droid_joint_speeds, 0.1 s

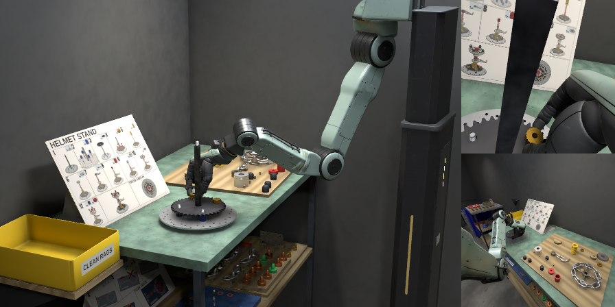R joints -60 21 100 -35 -93 75, 483 474 67, 15 31 -94, 94 -34 4, 11, tips 20 36 149, 21 77 150, 8 54 75, -14 52 68. Torso joints 627. Camera -607 2163 763, 48 -84 -27, -87 -49 0

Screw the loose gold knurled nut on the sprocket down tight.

[0.40, -0.20, 0.32, 0.98, 0.53, -1.39, 0.90, 0.000, 0.000, 0.000, -0.002, 0.012, 0.001, 0.000, 0.000, 0.000, 0.000, 0.000, 0.000, 0.000]
